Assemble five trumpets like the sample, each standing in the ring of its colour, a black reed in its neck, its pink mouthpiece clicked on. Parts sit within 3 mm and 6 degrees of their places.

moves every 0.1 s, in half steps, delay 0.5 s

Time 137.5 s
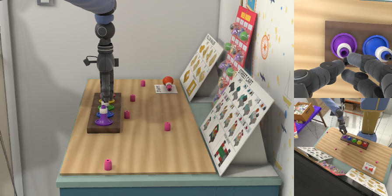C518 R460640669501600500496500600000t500491677i515516678m485508677e427517574

R496508501
R496510501
R498508502
hold
hold
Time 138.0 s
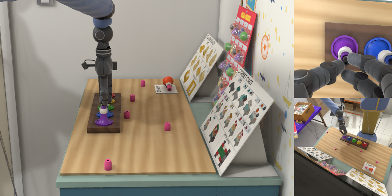C518 R460643669501600501496499600000t500491677i515516678m485508677e427519573

hold
Rt500501499i500497499
R498496502t500501500i500499500
R498494502t500499500i500502500m500502500
R498490502t500497500i500503500m500503500
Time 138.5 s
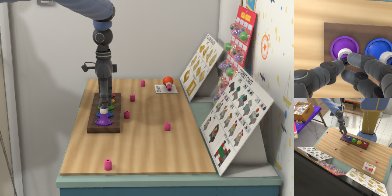C518 R460645669501600501496499600000t500491677i515516678m485508677e427520573

R498478502t500496500i500504500m500505500
R497466495t500489500i500507500m500509501
R500466471t500483500i500515500m500517501e471490472
R502474443t500482500i500514500m500517501e451500449
R505490415502500500500i500508499e434514435
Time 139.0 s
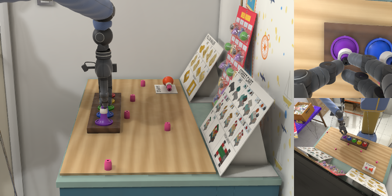C518 R460644669501600501496499600002t500489677i515518678m485509677e427520573

R507506399t500495499i500500499m500506500
R508516393i500498500
R508522393500500500500
R510522396e429530446
R508522395500500500500
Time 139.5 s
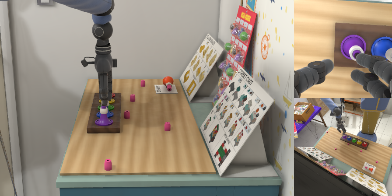C518 R461638658501600502496498600039t500469677i515533678m485528678e417519563

R508520395500500500500
R508522395500500500500
R508522395
R508522395500500500500
R508520395
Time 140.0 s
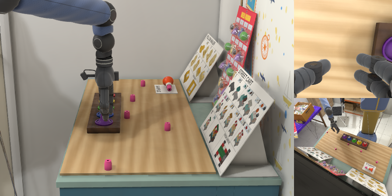C518 R464644629500600503496497600041t500468676i515531678m485531678e397528547

R507520397
R507518409
R506518424500500500500
R504516444
R502514462
